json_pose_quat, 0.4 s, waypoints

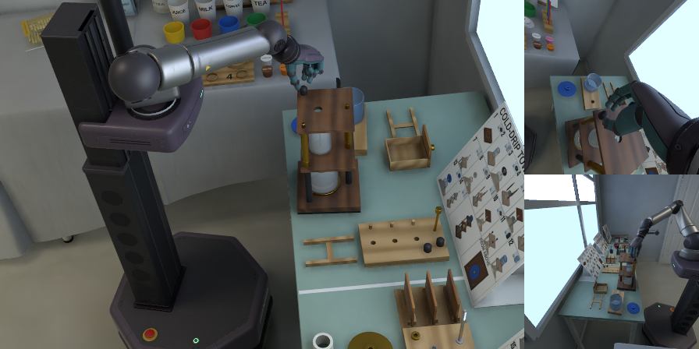R 425 105 339, 0 0 -100, 50 87 0, 21, tips 15 29 125, 24 65 125, 7 65 125, -10 40 66, -21 39 60. Base. Camera 726 -1293 1490, -21 66 -72, 97 20 -10
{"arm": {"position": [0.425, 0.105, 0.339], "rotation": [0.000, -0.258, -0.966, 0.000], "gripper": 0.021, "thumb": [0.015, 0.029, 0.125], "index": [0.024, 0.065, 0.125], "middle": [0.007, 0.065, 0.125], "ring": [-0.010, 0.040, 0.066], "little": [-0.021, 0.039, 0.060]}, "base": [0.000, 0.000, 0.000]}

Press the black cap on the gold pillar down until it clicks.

{"arm": {"gripper": 0.006, "thumb": [0.015, 0.037, 0.125], "index": [0.024, 0.057, 0.125], "middle": [0.007, 0.057, 0.125]}}
